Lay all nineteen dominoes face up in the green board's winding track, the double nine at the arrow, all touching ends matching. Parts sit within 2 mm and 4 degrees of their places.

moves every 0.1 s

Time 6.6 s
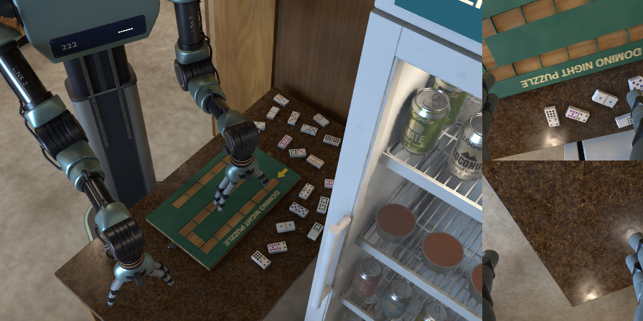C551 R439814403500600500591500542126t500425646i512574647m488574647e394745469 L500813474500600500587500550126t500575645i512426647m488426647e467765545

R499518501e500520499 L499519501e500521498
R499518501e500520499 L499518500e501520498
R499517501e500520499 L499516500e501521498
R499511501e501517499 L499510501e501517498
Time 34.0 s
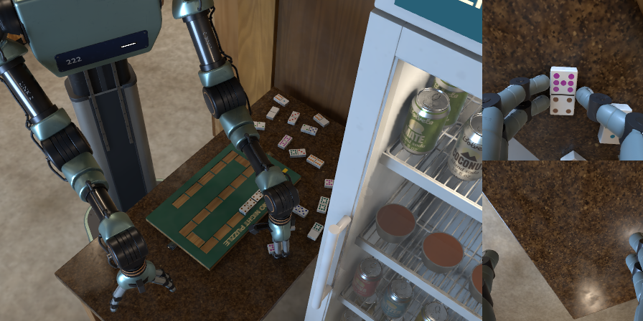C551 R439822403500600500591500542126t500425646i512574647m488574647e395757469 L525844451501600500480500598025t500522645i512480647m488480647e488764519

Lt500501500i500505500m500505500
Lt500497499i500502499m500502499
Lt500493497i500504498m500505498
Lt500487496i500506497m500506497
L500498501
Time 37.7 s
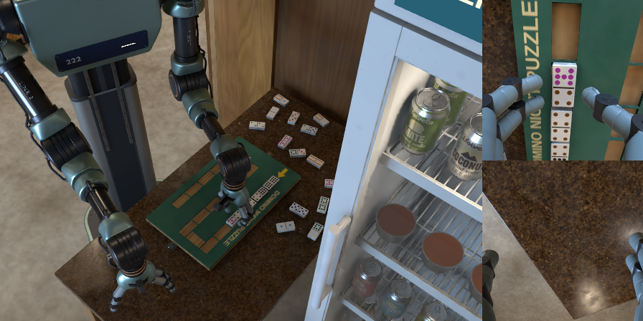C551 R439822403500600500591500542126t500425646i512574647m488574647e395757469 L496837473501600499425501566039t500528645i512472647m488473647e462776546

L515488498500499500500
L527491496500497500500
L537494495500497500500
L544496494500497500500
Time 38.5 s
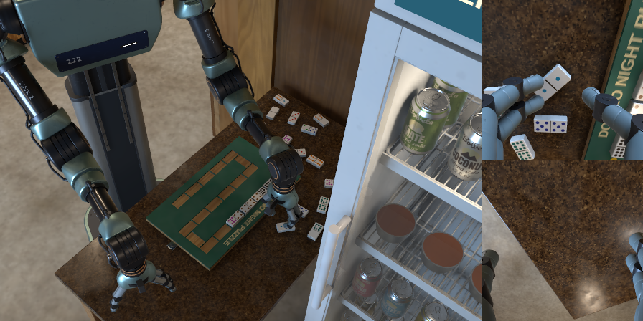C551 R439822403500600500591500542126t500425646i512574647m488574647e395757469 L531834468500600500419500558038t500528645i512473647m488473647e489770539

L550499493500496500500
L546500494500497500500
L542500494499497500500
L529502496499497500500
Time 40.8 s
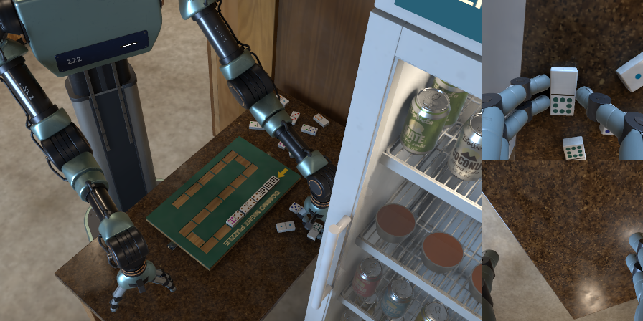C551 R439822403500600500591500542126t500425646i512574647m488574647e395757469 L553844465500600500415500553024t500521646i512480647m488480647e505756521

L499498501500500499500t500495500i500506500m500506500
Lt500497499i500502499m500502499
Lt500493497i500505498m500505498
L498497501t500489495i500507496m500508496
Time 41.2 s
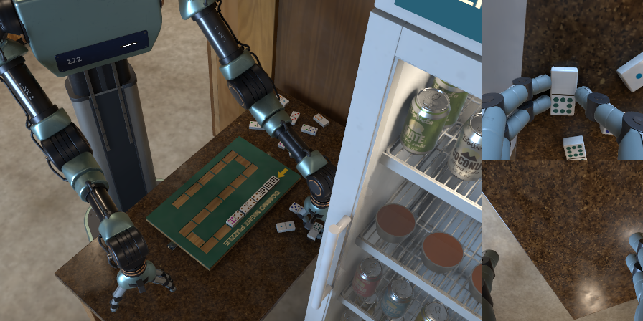C551 R439822403500600500591500542126t500425646i512574647m488574647e395757469 L554844465500600500415500553022t500521646i512481647m488481647e505756522

L498490501t500489496i500508497
L498483502t500489496i500509497m500509497
L494484506
L486489511500501500500
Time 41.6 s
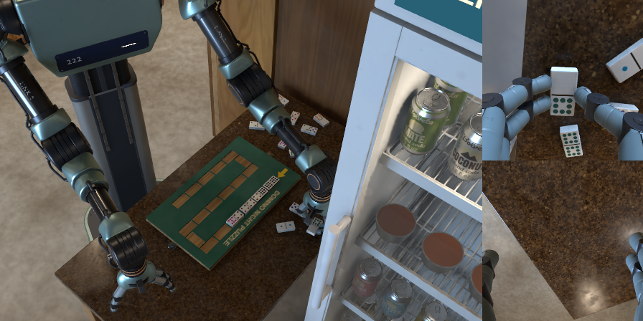C551 R439822403500600500591500542126t500425646i512574647m488574647e395757469 L552839466500600500415500553021t500520645i512482646m488482647e504759526

L477495519500502500500
L470497526500502500500
L464497531500502501500
L460495533500503501500
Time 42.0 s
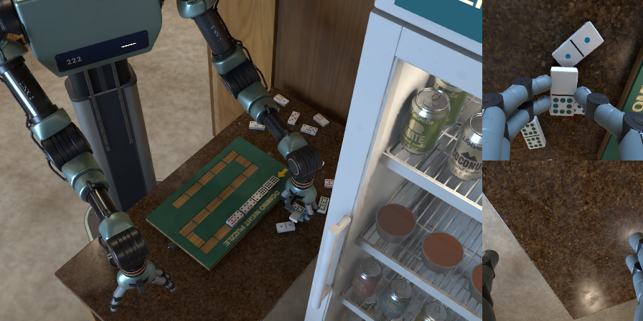C551 R439822403500600500591500542126t500425646i512574647m488574647e395757469 L539838477500600500417500556021t500520645i512482646m488482647e498768542

L459493534500503500500
L460491534500503500500
L460494534500503501500
L459497535500503501500
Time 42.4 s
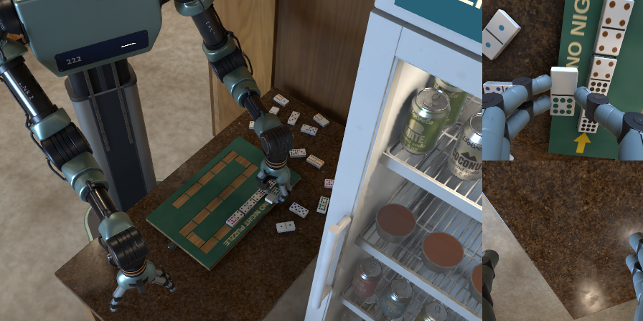C551 R439822403500600500591500542126t500425646i512574647m488574647e395757469 L524835490500600500419501559021t500520645i512482646m488482647e489772562

L460498534500503500500
L460497534500503500500
L462495531500503501500
L466493528501503501500
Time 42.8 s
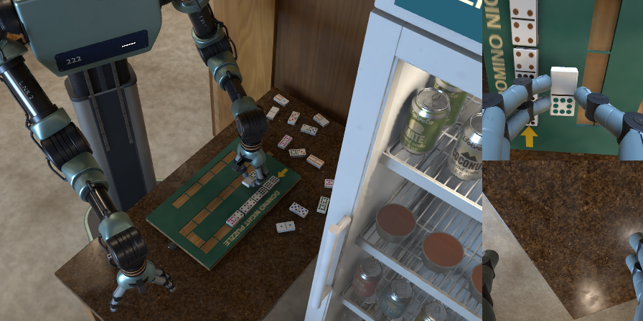C551 R439822403500600500591500542126t500425646i512574647m488574647e395757469 L505834506500600499423501563021t500520645i512482646m488482647e479771579

L475493521
L483495514500501500500
L491498507
hold
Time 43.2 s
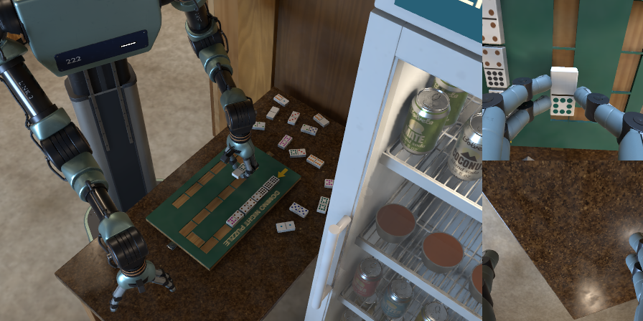C551 R439822403500600500591500542126t500425646i512574647m488574647e395757469 L499833511500600499423500564021t500520645i512482646m488482647e473770586

L499499501
hold
L499500500
L496507496500501500500
L494513492500502499500
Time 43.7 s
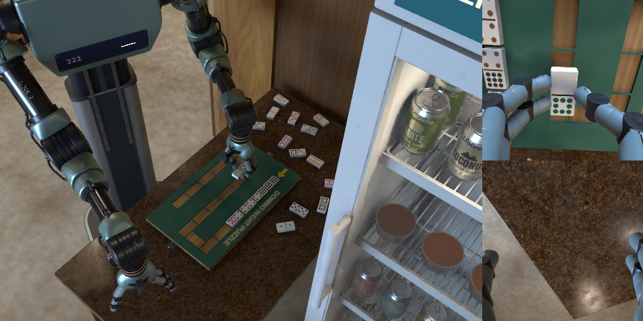C551 R439822403500600500591500542126t500425646i512574647m488574647e395757469 L499834510500600500424500565021t500520645i512482646m488482647e471770585

L495516494
L497514498t500492497i500507498m500507498
L499510500t500497499i500502499m500502499
L499506501t500501500i500499500m500499500
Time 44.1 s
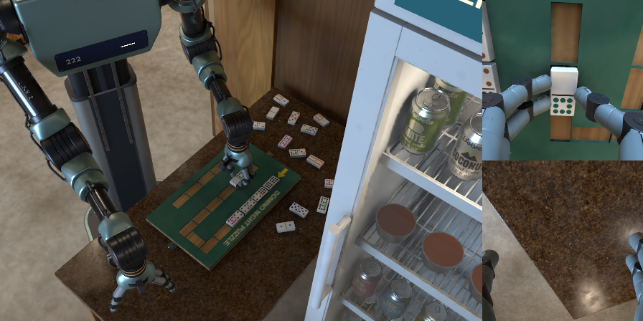C551 R439822403500600500591500542126t500425646i512574647m488574647e395757469 L498840508501600500425501566022t500520645i512481646m488482647e467772582

Lt500502500i500498500m500498500
Lt500503500i500497500m500497500
Lt500504500i500496500m500496500
Lt500505500i500494500m500494500
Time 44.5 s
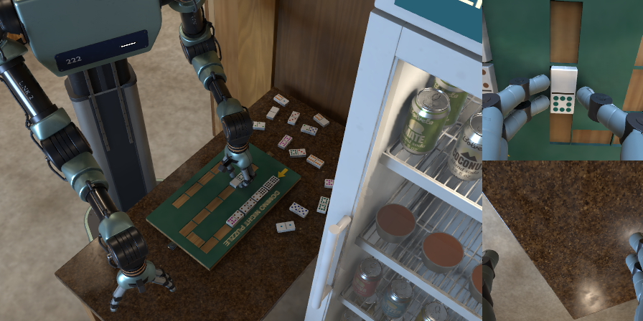C551 R439822403500600500591500542126t500425646i512574647m488574647e395757469 L498841508501600500425501566028t500524645i512478647m488478647e467772582

hold
hold
hold
hold
L500499500
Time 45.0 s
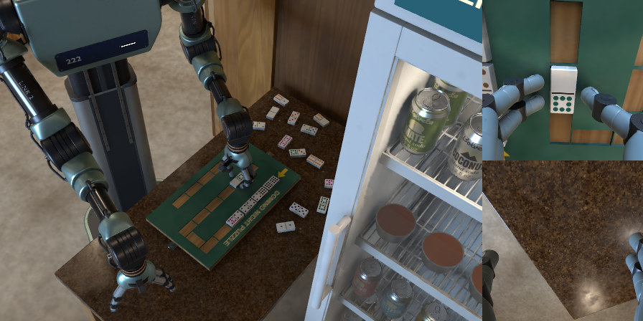C551 R439822403500600500591500542126t500425646i512574647m488574647e395757469 L498841508501600500425501566037t500527645i512474647m488474647e467772582

hold
hold
hold
L500492501
L501485500
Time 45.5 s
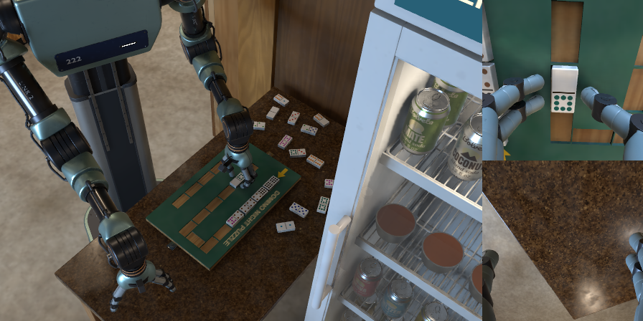C551 R439822403500600500591500542126t500425646i512574647m488574647e395757469 L498840508501600500425501566037t500527645i512474647m488474647e468772582

L506485498500499500500
L514489496500497500500
L525492493500495500500
L534494490500494500500
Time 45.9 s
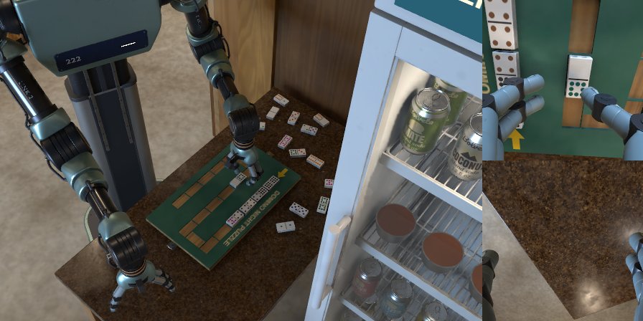C551 R439822403500600500591500542126t500425646i512574647m488574647e395757469 L502835507501600500423501564037t500527645i512474647m488474647e475771581

L541496487500493501500
L544498485500492501500
L545498485500491500500
L546498485500491499500
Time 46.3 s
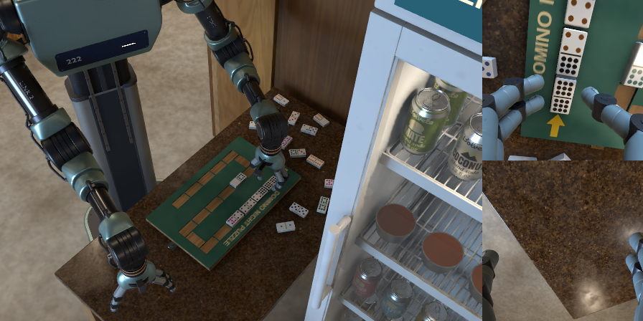C551 R439822403500600500591500542126t500425646i512574647m488574647e395757469 L523834500500600500415500553037t500527645i512474647m488474647e492769574

L546498486500491499500
L545499486500492500500
L546499485500492500500
L546499485499492499500
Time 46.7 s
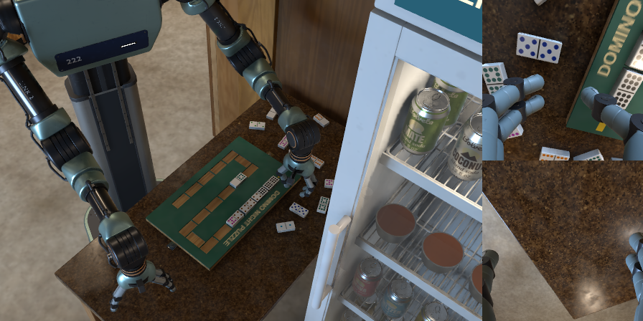C551 R439822403500600500591500542126t500425646i512574647m488574647e395757469 L543834494499600501409499542037t500527645i512474647m488474647e503766562

L542499486499492499500
L537501489500493499500
L528501491500495499500
L518502494500496500500
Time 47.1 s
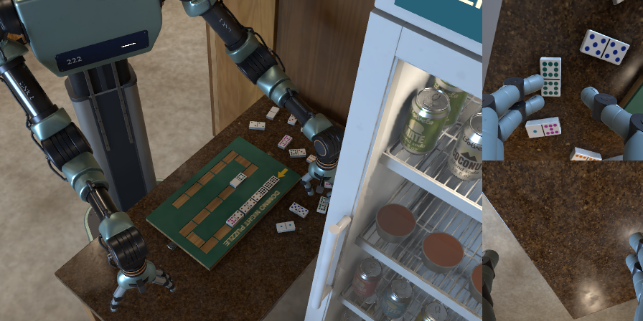C551 R439822403500600500591500542126t500425646i512574647m488574647e395757469 L558835489499600500406499533037t500527645i512474647m488474647e510762550

L508500497
L502499500
hold
L499499501500500499500
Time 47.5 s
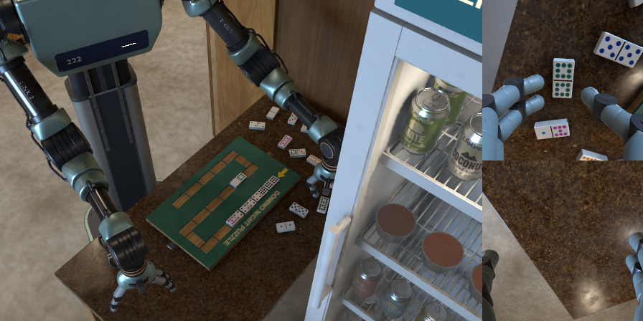C551 R439822403500600500591500542126t500425646i512574647m488574647e395757469 L561835488499600500405499531037t500527645i512474647m488474647e511761547

hold
hold
L498508500m500501500
L498517501t500496499i500503499m500503499
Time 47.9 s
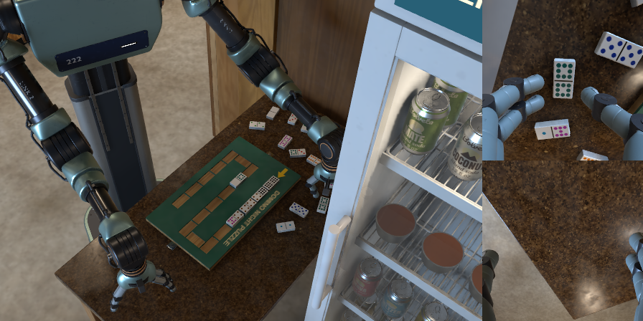C551 R439822403500600500591500542126t500425646i512574647m488574647e395757469 L562836488500600500405500531037t500527645i512474647m488474647e511761547

L498519501t500498500i500503500m500502500
L498515500t500497499m500503499
L499509500t500498500i500502500m500503500
Lt500496500i500505500m500504500
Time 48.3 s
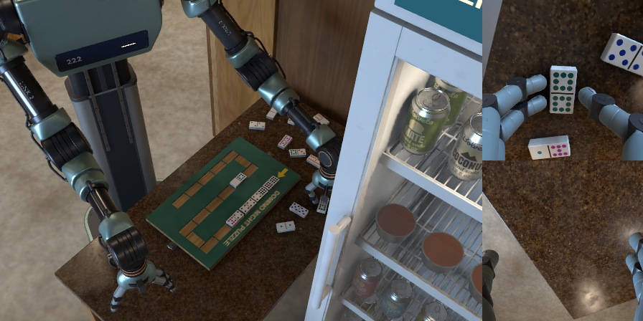C551 R439822403500600500591500542126t500425646i512574647m488574647e395757469 L561844488499600500405499531032t500525645i512476647m488476646e509761543

L499500501t500497501m500504501
Lt500497500i500505500m500504500
Lt500496500i500505500m500505500
Lt500501500i500501500m500505500
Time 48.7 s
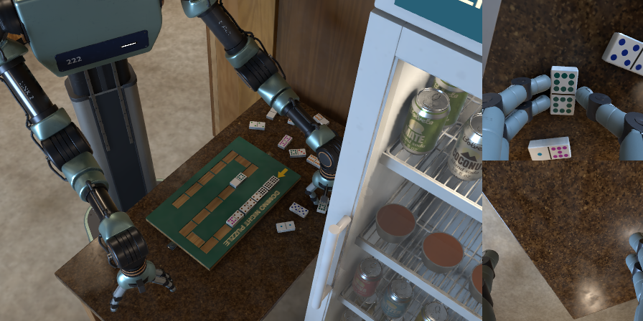C551 R439822403500600500591500542126t500425646i512574647m488574647e395757469 L561844488500600500405500531024t500521645i512481647m488481647e509761543

Lt500498499i500501499m500502499
Lt500494498i500504498m500504498
L498497500t500489496i500507497m500506497
L498489500t500489497i500507498m500507498
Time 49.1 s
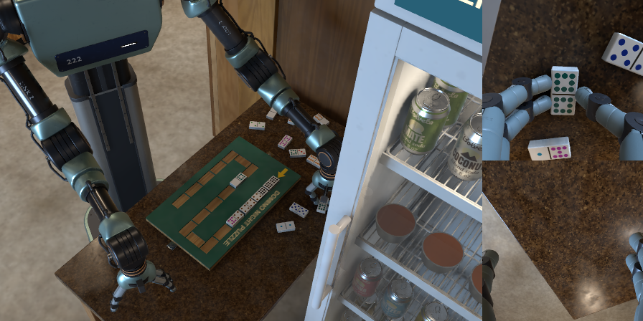C551 R439822403500600500591500542126t500425646i512574647m488574647e395757469 L561844488500600500405500531022t500521645i512482646m488482646e509761543

L498482501
L492484506500501499500i500507498m500507498
L485489510500503499500
L474493517500505500500
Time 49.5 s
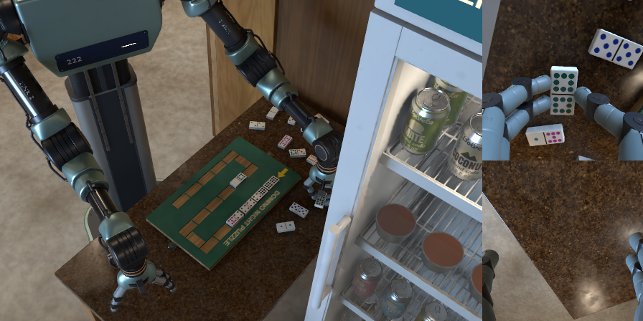C551 R439822403500600500591500542126t500425646i512574647m488574647e395757469 L558839490501600500406501533022t500520645i512481646m488481646e509763550

L466493522500507500500
L458492527500509500500
L454491529500510500500
L452494530500510501500
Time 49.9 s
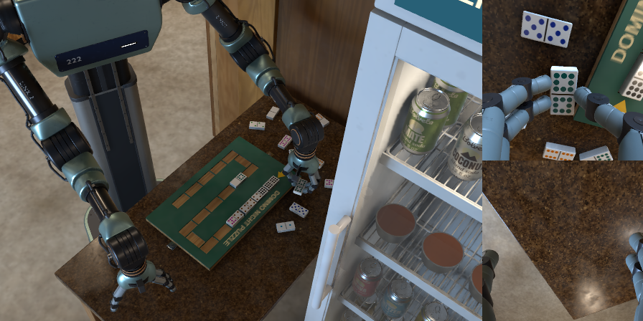C551 R439822403500600500591500542126t500425646i512574647m488574647e395757469 L542836500501600500410501544022t500520645i512481646m488481646e503765570

L453497529500509501500
L453499529500510501500
L454498529500510501500
L456495528500509501500
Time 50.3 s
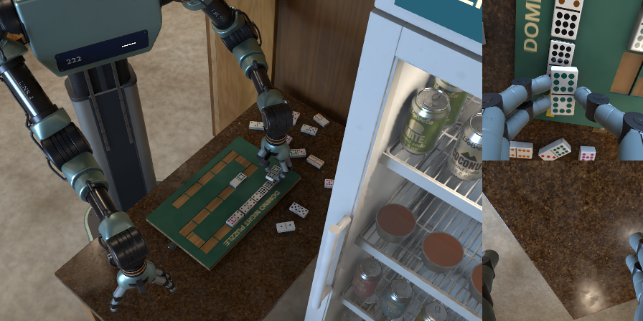C551 R439822403500600500591500542126t500425646i512574647m488574647e395757469 L522835512501600500418501557022t500520645i512481646m488481646e496762587

L461492525500508500500
L470492519500506500500
L480494512500504500500
L489497506
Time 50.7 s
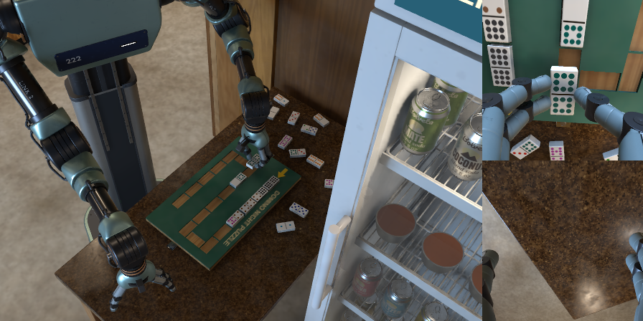C551 R439822403500600500591500542126t500425646i512574647m488574647e395757469 L509832521501600499423501564022t500520645i512481646m488481646e490759597

hold
hold
hold
L497507497501501501500
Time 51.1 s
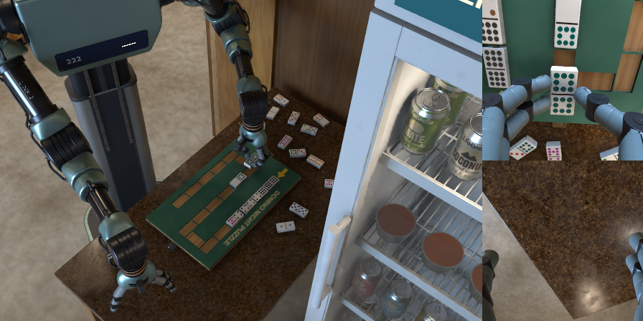C551 R439822403500600500591500542126t500425646i512574647m488574647e395757469 L508832521501600499424501565022t500520645i512481646m488481646e489759598

L494514494
L494517494
L497514498t500493497i500506498m500506498
L499510500t500498499i500502499m500502499
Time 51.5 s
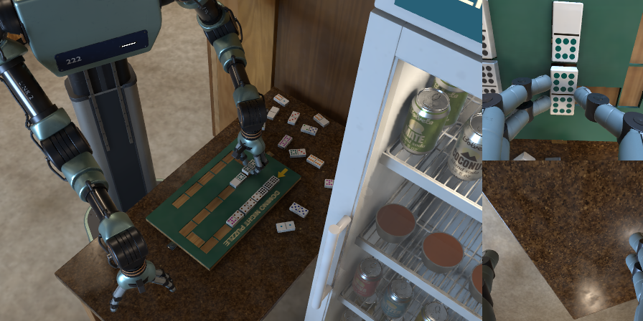C551 R439822403500600500591500542126t500425646i512574647m488574647e395757469 L507839519500600500424499565022t500520645i512481646m488481646e483764593

L499505501t500501500i500499500m500499500
L499502501t500502500i500498500m500498500
Lt500503500i500496500m500496500
Lt500504500i500495500m500495500
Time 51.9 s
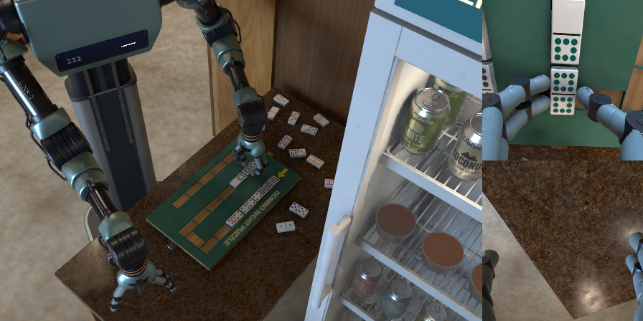C551 R439822403500600500591500542126t500425646i512574647m488574647e395757469 L507841519500600500424500565026t500523645i512479646m488479646e482765593

Lt500505500i500495500m500494500
Li500496500
hold
L499498501
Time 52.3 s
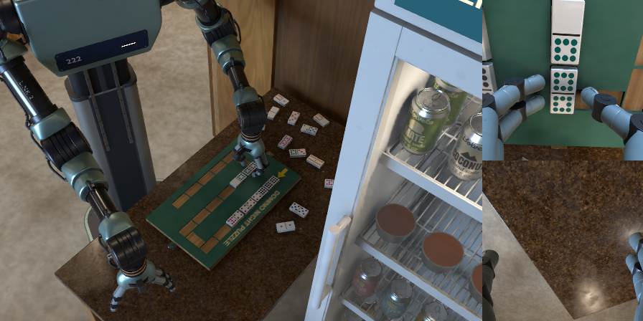C551 R439822403500600500591500542126t500425646i512574647m488574647e395757469 L507841519500600500424500565036t500527645i512475646m488474646e482765593

L499491501
L500485501
L506485502
L514489505
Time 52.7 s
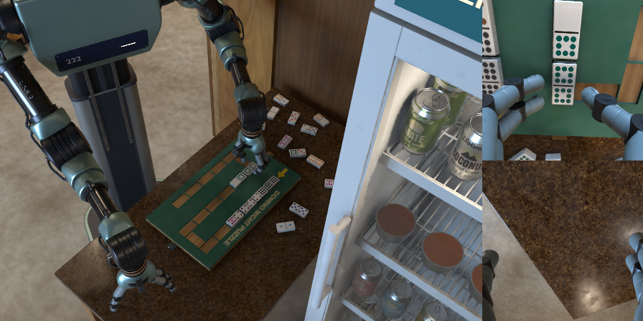C551 R439822403500600500591500542126t500425646i512574647m488574647e395757469 L507837519500600500424500565037t500527645i512474646m488474647e486763594

L525491508
L533493512500499500500
L540496514
L543498515
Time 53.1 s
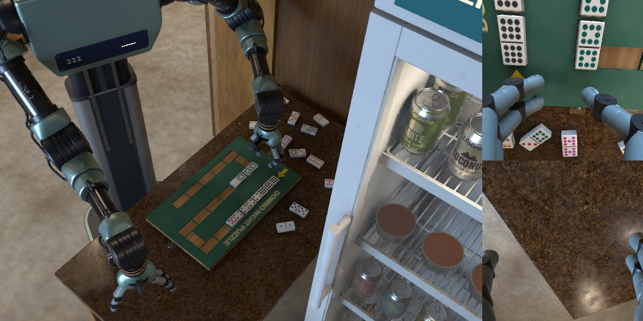C551 R439822403500600500591500542126t500425646i512574647m488574647e395757469 L521834524500600500424500565037t500527645i512474646m488474647e502752598

L545499516500499499500
L545499516
L546498516499499500500
L545498515499499500500
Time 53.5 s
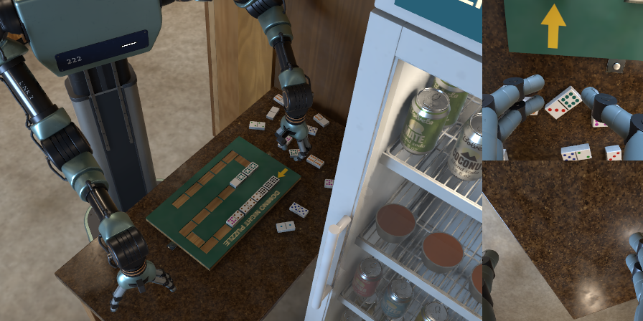C551 R439822403500600500591500542126t500425646i512574647m488574647e395757469 L539834530500600500423500564037t500527645i512474646m488474647e516739597

L544499515
L545499515500499499500
L546498516
L545498516
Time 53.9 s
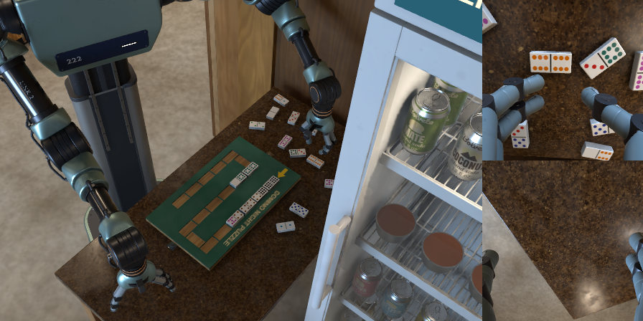C551 R439822403500600500591500542126t500425646i512574647m488574647e394757469 L561834537500600500422500563037t500527645i512474646m488474647e522735594

L545499516
L544499516500499499500
L542500515
L535502513500499499500
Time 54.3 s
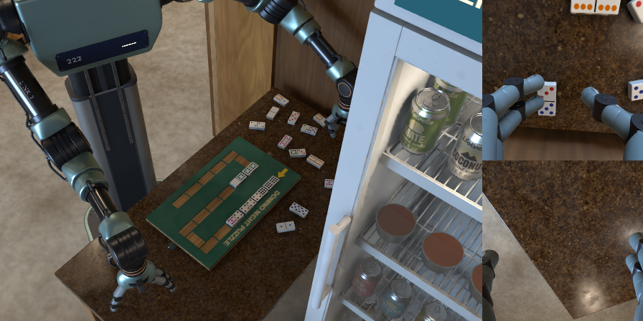C551 R439822403500600500591500542126t500425646i512574647m488574647e394757469 L581834544500600500421500562037t500527645i512474646m488474647e524739586

L526502510
L517502507
L508500504
hold
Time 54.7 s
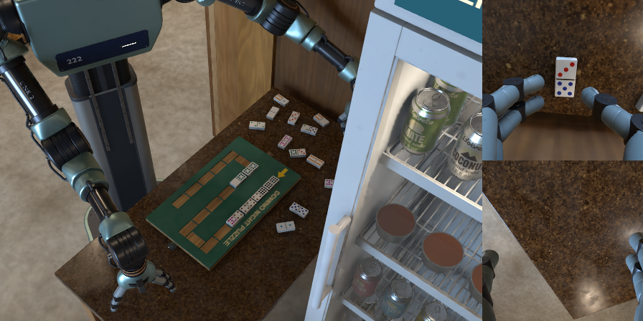C551 R439822403500600500591500542126t500425646i512574647m488574647e394757469 L590835546500600499421501561037t500527645i512474646m488474647e525742579

L499499501
hold
hold
hold
hold
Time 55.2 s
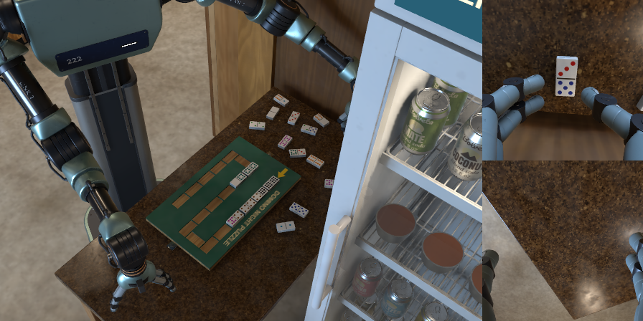C551 R439822403500600500591500542126t500425646i512574647m488574647e394757469 L590836547501600500421501561037t500527645i512474646m488474647e525742579

L498497500
hold
hold
hold
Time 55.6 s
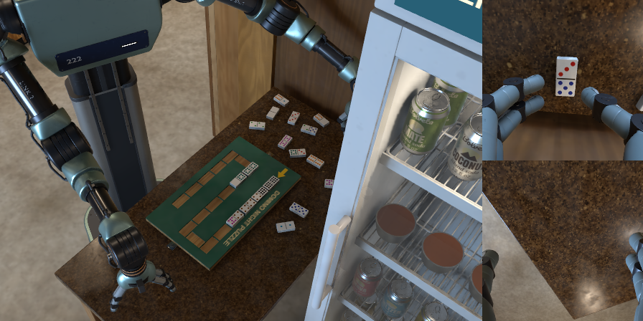C551 R439822403500600500591500542126t500425646i512574647m488574647e394757469 L590835546501600500421501561037t500527645i512474646m488474647e525742579

L497508501500500501500t500499500m500501500
L495517501t500495499i500503499m500504499
L496519500t500499500i500501500m500501500
L498516501t500496499i500503500m500504499
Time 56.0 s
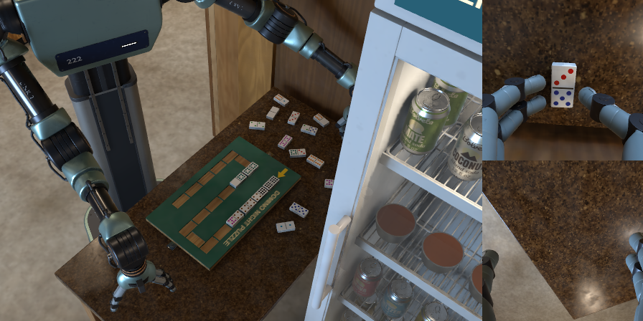C551 R439822403500600500591500542126t500425646i512574647m488574647e394757469 L589842547499600500421500561033t500525645i512475646m488475646e524745575

L498510500t500497501i500503501m500504501
L498503500i500504501
Lt500497501i500504501m500504501
Lt500495500i500505500m500505500
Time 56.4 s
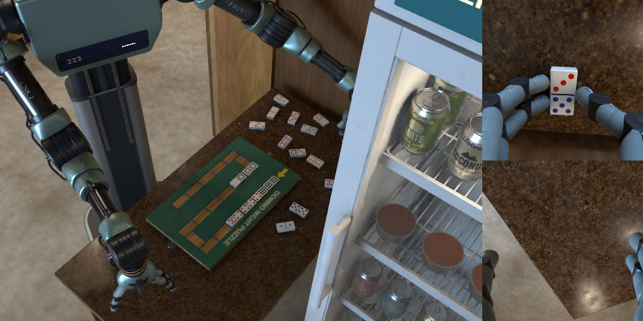C551 R439822403500600500591500542126t500425646i512574647m488574647e394757469 L588844546500600500421500561025t500522646i512479647m488480647e523747572

Lt500495500i500506500m500506500
Lt500499500i500503500m500501500
L499499501t500496498i500503498m500504498
Lt500491496i500506497m500507497
Lt500488496i500508497m500509497
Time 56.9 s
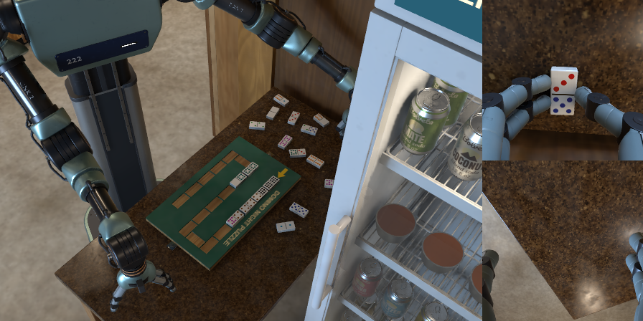C551 R439822403500600500591500542126t500425646i512574647m488574647e394757469 L589844547500600500421500561022t500520645i512481646m488481647e523747572

L499497501
L499489500t500489496
L497482500500501500500m500509497
L491483499500506500500
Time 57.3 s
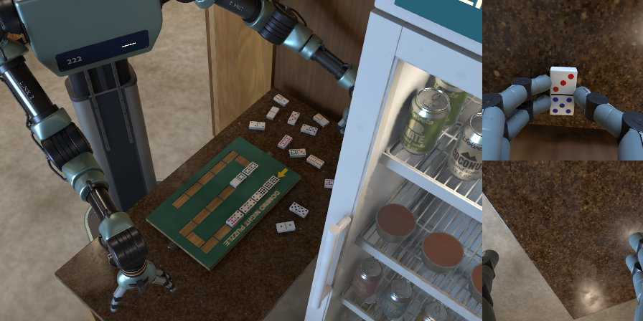C551 R439822403500600500591500542126t500425646i512574647m488574647e394757469 L588841547500600500421500562021t500519645i512481646m488481647e524745576

L483489497500513500500
L473495494500522500500
L464498492500529500500
L456498490500536500500
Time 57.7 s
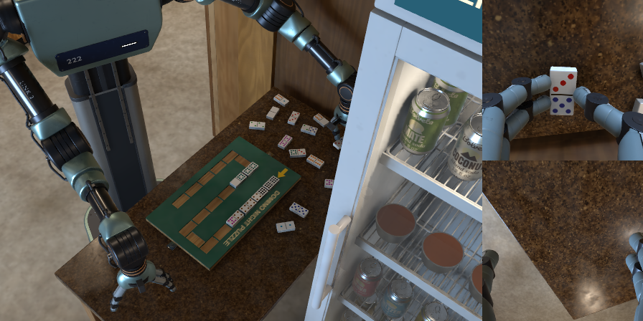C551 R439822403500600500591500542126t500425646i512574647m488574647e394757469 L578839544500600500443500582021t500519645i512481646m488481647e522742586

L450498488500540501500
L449499488500541501500
L449498489500542501500
L450497489499542501500
